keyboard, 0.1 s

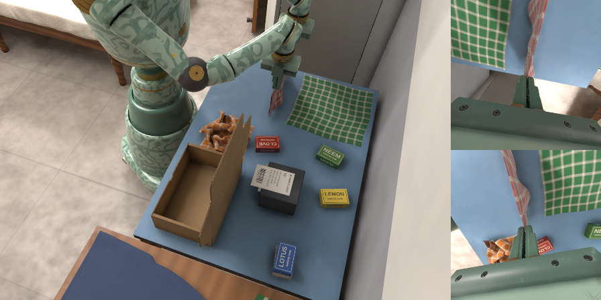R 167 922 886, -1 100 -1, 94 1 -35, 2. L 230 924 1060, -1 100 -1, -94 -1 35, 2. Base. Camera 1063, 0 83 56, 100 0 0

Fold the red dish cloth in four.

-
